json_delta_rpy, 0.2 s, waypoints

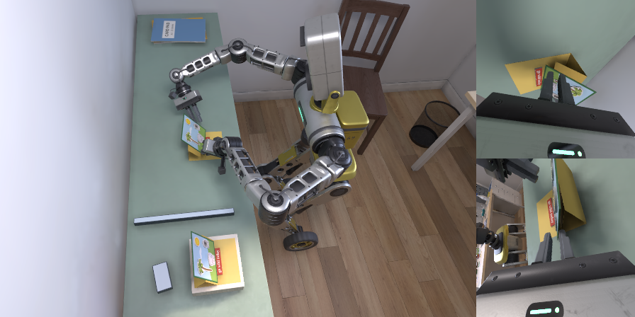R 505 -163 53, -35 74 -58, 85 -1 -52, 15. L 479 20 66, 42 -45 -79, 87 -6 50, 11. Base. Camera 506 768 1142, -12 -54 -83, -99 13 6

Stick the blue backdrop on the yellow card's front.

{"right": {"position": {"x": -0.1, "y": 0.1, "z": -0.2}}, "left": {"position": {"x": 16.8, "y": 18.9, "z": 2.8}, "rotation": {"roll": -7.1, "pitch": 7.4, "yaw": 1.5}}}
